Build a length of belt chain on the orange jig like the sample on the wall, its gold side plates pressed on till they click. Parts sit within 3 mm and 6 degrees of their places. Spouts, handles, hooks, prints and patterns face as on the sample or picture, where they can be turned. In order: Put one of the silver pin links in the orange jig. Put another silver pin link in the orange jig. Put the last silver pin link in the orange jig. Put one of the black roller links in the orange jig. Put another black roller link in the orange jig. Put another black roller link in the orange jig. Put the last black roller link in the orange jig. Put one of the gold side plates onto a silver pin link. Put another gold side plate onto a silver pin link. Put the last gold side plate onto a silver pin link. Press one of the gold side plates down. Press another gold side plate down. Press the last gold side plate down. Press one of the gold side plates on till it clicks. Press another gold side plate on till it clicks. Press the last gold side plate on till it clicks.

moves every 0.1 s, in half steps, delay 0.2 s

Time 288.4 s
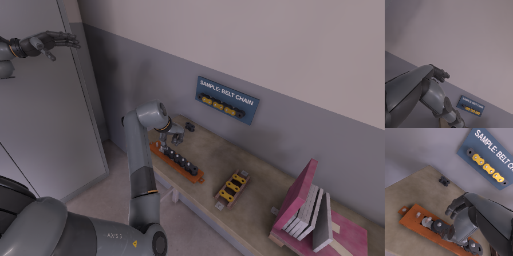C537 R489623386495600499568504573035t516521623i526573625m506573624r487540566e484615288 L384552425596519479472539412096t517513622i529394623m506393625r482393621e280566343

R523484558535500483500e506496498
R522492561533500484500e503496500
R524498563530500484500e496500508
R525504567522502486500e495496526
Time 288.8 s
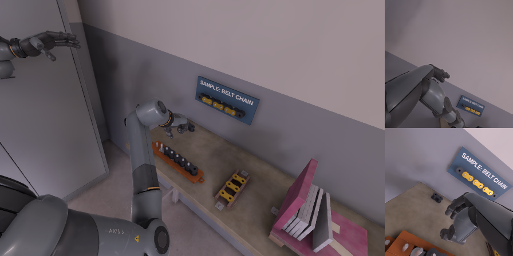C537 R494617399507597521568480570035t516521623i526573625m506573624r487540566e485613290 L384552425596519479472539412096t517513622i529394623m506393625r482393621e280566343

R528510575510502490500
R531518585498502491500
R533528591491502495500
R531532588489502496500
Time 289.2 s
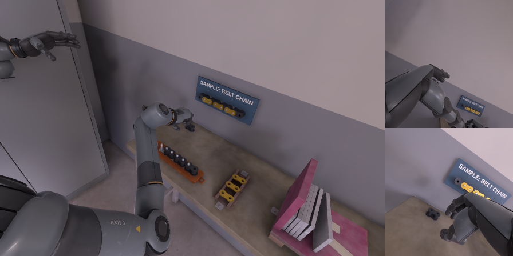C537 R500618415517592535566463565035t516521623i526573625m506573624r487540566e484612296 L384552425596519479473539412096t517513622i529394623m506393625r482393621e280566343

R526532576491502495500
R518528549495502497500
R509526521497502500500
R504516505
